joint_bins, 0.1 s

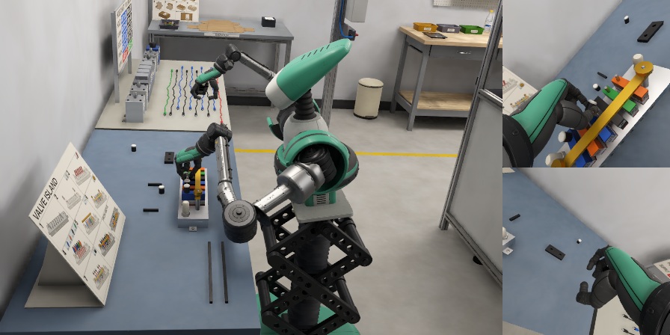R joints 116 105 -72 123 94 -85 19, 380 -419 224, 0 2 -100, 100 0 0, 16, tips 17 25 106, 17 68 108, 7 44 74, -10 40 66, -21 39 59. L joints 71 34 -57 129 46 -94 56, 440 8 96, 4 -6 -100, -93 35 -6, 0, tips 30 -40 121, 15 -61 125, 7 -45 62, -10 -43 56, -22 -42 51. Torso joints 214. Base. Camera 421 1564 897, -11 -89 -44, -99 9 7

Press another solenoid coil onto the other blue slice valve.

128 128 128 128 128 128 128 42 128 128 128 128 128 128 128 128 128 128 128 128 128 128 128 130 127 129 127 130 127 128 0 128 128 128 128 128 128 128 128 128 128 128 128 128 128 128 128 128 128 128
